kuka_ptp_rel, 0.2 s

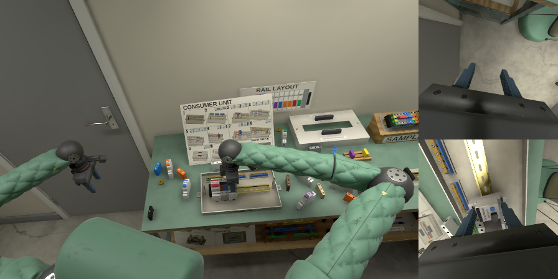R joints 85 42 -89 126 -94 90 -19, 592 -84 74, 0 0 -100, -98 -22 0, 56. L joints 97 93 -94 135 -88 93 -35, 485 478 133, 0 0 -100, -98 -22 0, 56. Torso joints 621. Camera 9 -181 992, 65 19 -73, 18 -98 -10

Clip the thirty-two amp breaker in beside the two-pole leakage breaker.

R: PTP_REL {A1 1.85, A2 0.08, A3 0.07, A4 0.16, A5 1.87, A6 0.27, A7 0.09}
L: PTP_REL {A1 0.11, A2 0.03, A3 0.11, A4 0.01, A5 0.15, A6 0.15, A7 -0.02}
SET_torso({t1 -1.6})
